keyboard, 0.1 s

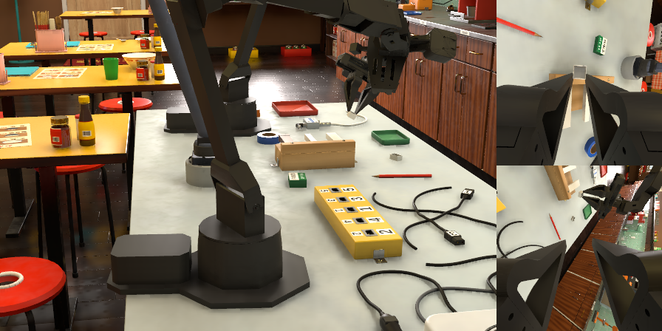R 250 208 1256, 18 54 82, 14 -84 52, 32. L 233 334 1518, -40 80 -45, -86 -50 -12, 15. Camera 1270, 0 29 96, 100 1 0

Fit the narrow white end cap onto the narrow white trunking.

R> a6 f5 w18 k1 q5 l3 L> a7 r3 s4 k1 e2 j2 x10
